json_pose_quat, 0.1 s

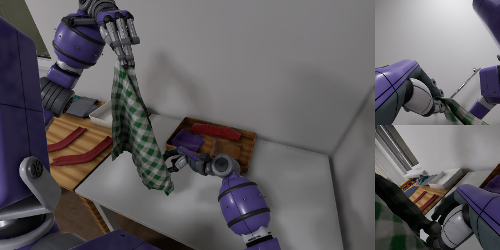R 446 -44 949, -53 74 -41, 81 58 0, 28, tips 15 25 125, 23 68 126, 7 68 125, -10 40 66. L 409 -26 1322, -33 -52 -79, 42 67 -61, 0, tips 15 -39 125, 23 -49 125, 8 -49 126, -10 -43 56. Base. Camera 84 -318 1468, 71 34 -61, 41 -91 -3
{"right": {"position": [0.446, -0.044, 0.949], "rotation": [0.482, -0.383, -0.747, -0.249], "gripper": 0.028, "thumb": [0.015, 0.025, 0.125], "index": [0.023, 0.068, 0.126], "middle": [0.007, 0.068, 0.125], "ring": [-0.010, 0.040, 0.066]}, "left": {"position": [0.409, -0.026, 1.322], "rotation": [0.090, -0.260, -0.910, 0.311], "gripper": 0.000, "thumb": [0.015, -0.039, 0.125], "index": [0.023, -0.049, 0.125], "middle": [0.008, -0.049, 0.126], "ring": [-0.010, -0.043, 0.056]}, "base": [0.000, 0.000, 0.000]}

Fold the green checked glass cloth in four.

{"right": {"position": [0.446, -0.045, 0.948], "gripper": 0.021, "thumb": [0.015, 0.031, 0.125], "index": [0.023, 0.062, 0.126], "middle": [0.007, 0.063, 0.125]}, "left": {"thumb": [0.017, -0.061, 0.117], "index": [0.022, -0.042, 0.121], "middle": [0.005, -0.038, 0.120], "ring": [-0.010, -0.042, 0.056]}}
